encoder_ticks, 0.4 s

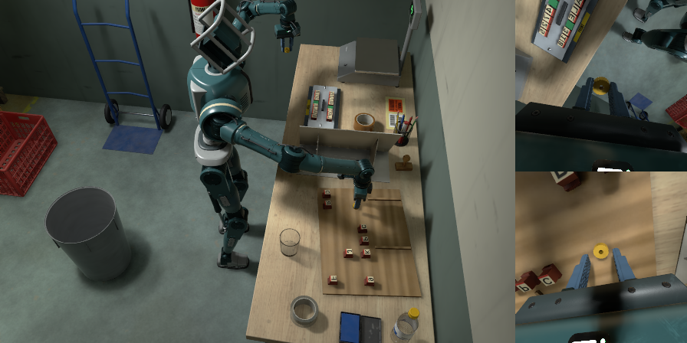R joints 87 37 -112 48 -76 71 -161, 592 -379 50, 0 -1 -100, 18 98 0, 40. L joints 114 73 -82 120 113 -113 153, 332 314 338, 0 0 -100, -98 -18 0, 26. Torso joints 500. Base. Camera 193 -1482 1560, -1 65 -76, 100 -2 -3
3035,2471,773,2594,1187,2850,218,40,3347,2876,1115,3410,3335,766,3785,26,500,0,0,2048

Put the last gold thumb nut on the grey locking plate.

2999,2455,778,2560,1188,2824,203,40,3347,2876,1115,3410,3335,765,3785,0,500,0,0,2048
